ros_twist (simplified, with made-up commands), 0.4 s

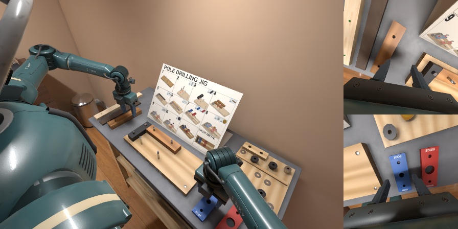R 362 -258 54, 0 0 -100, -2 -100 0, 59. L 415 267 82, 0 0 -100, 24 -97 0, 55. Base. Camera 120 -338 618, 53 53 -66, 70 -72 -2

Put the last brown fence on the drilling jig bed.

right_twist: {linear: {x: 0.000, y: 0.000, z: 0.000}, angular: {x: 0.00, y: 0.00, z: 0.00}}
right_gripper: {position: 0.060}
left_twist: {linear: {x: -0.010, y: 0.103, z: -0.037}, angular: {x: 0.00, y: 0.01, z: -0.63}}
left_gripper: {position: 0.055}
cmd_vel: {linear: {x: 0.000, y: 0.000}, angular: {z: 0.000}}
